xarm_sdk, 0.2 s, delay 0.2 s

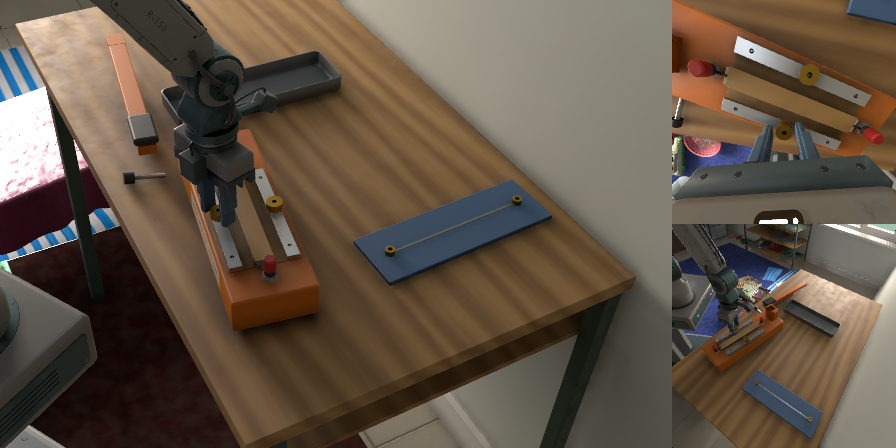R 390 -172 89, 1 0 -100, -23 -97 0, 31. Base. Camera -326 -757 909, 64 36 -68, 52 -86 4
arm.set_servo_cartesian([390.1, -172.0, 89.4, 180.0, -0.3, -13.2])
arm.set_gripper_position(241)
base.move(0.0, 0.0, 0.0)

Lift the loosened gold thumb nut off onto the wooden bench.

arm.set_servo_cartesian([390.6, -172.7, 89.1, 180.0, -0.1, -39.3])
arm.set_gripper_position(1)
